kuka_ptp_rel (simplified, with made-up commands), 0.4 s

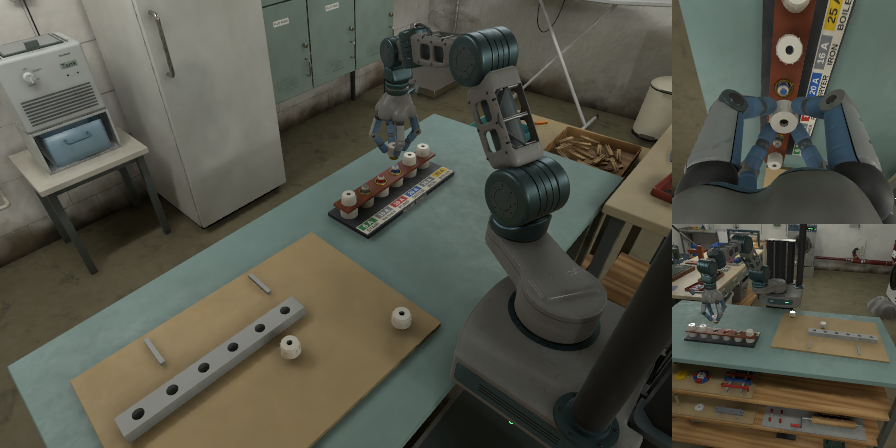R joints 34 -15 32 78 0 70 -160, 622 -242 145, 0 0 -100, -78 62 0, 33, tips 0 -26 157, 26 0 157, 0 26 157, -26 0 157. Torso joints 578. Base. Camera -38 634 771, 56 -53 -64, -72 -69 -4

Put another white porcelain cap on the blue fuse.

PTP_REL {A1 0.94, A2 0.25, A3 2.28, A4 -0.49, A5 -1.07, A6 -1.47, A7 -3.78}
GRIP(17.7)
